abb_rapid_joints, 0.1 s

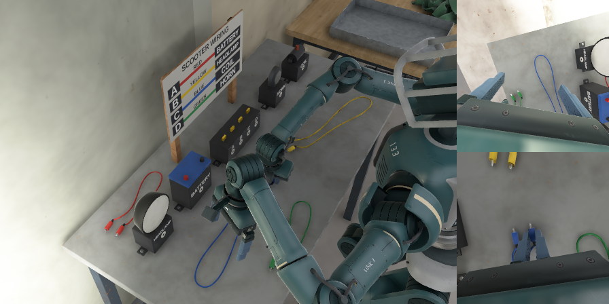R joints 105 -17 -113 68 -70 88 -16, 417 93 30, 3 -30 -95, -100 -8 -1, 12. L joints 150 78 -125 110 -84 110 -91, 370 439 212, 9 18 -98, 89 -46 0, 110. Torso joints 323. Base. Camera 54 941 1133, 36 -58 -73, -85 -52 0
T_ROB_R: MoveAbsJ [105.2,-16.9,-112.9,68.2,-70.4,88.1,-15.6], vmax, fine, tool0;
T_ROB_R: g_MoveTo 11.6;
T_ROB_L: MoveAbsJ [149.9,78.3,-124.6,109.5,-83.8,109.7,-90.7], vmax, fine, tool0;
T_ROB_L: g_MoveTo 110.0;
Set_torso [322.6];
Set_base [0.0,0.0,0.0];

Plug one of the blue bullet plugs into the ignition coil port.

T_ROB_R: MoveAbsJ [110.0,-10.0,-110.6,78.5,-70.5,88.4,-17.7], vmax, fine, tool0;
T_ROB_R: g_MoveTo 0.0;
T_ROB_L: MoveAbsJ [149.9,78.3,-124.5,109.6,-83.7,109.7,-90.7], vmax, fine, tool0;
Set_base [-0.2,0.1,0.0];
